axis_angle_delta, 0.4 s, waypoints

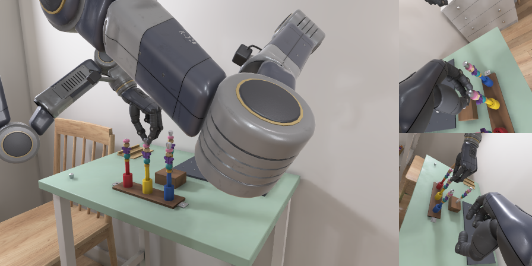R 360 -301 242, 6 16 -98, 34 92 17, 14, tips 17 27 106, 17 67 108, 6 44 74, -10 40 66, -21 39 59. L 381 -57 169, 1 -4 -100, -23 97 -4, 1, tips 9 -40 123, 23 -59 125, 6 -54 124, -10 -43 56, -22 -42 51. Base. Camera -215 -558 391, 84 47 -26, 49 -87 2

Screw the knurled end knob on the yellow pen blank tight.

right position: 0.0 0.0 0.0; gripper: 1.4; thumb: 0.0 0.0 0.0; index: 0.0 0.0 0.0; middle: 0.0 0.0 0.0; ring: 0.0 0.0 0.0; little: 0.0 0.0 0.0
left position: -0.2 0.0 0.2; rotation: 0.00 0.03 1.00 7.4; gripper: 0.0; thumb: 0.9 -1.4 -0.4; index: -0.2 1.3 -0.5; middle: 0.0 0.5 -0.3; ring: 0.0 0.1 0.0; little: 0.1 0.1 0.0
base: 0.0 0.0 0.0
